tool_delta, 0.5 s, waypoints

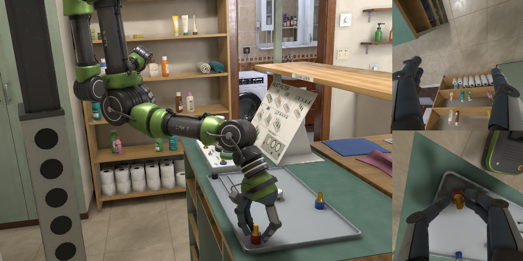R 121 452 730, -4 100 4, -66 -6 75, 27, tips 0 -23 146, 12 21 147, -12 21 147. L -298 294 1682, 10 98 17, -98 7 19, 126, tips 0 75 145, 12 -74 147, -12 -74 147. Base. Camera 1345, -1 26 97, 100 5 0

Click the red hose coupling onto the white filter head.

R500500504500500500494t500505500i500494500m500495500 L500500500 B500500500
